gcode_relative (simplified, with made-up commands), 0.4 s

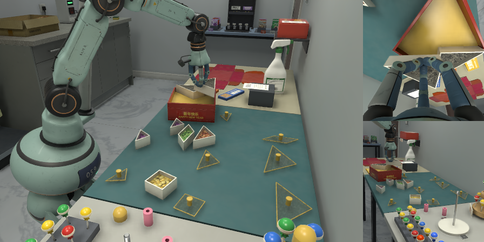R 385 344 151, 6 9 -99, -41 91 6, 0, tips 0 -7 146, 6 2 146, -9 5 147. Base. Camera 653 -774 537, -27 86 -44, 95 30 0

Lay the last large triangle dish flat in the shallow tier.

G91 G1 X-0.9 Y2.3 Z-4.9 A0.2 B-0.1 C0.8 S1.5
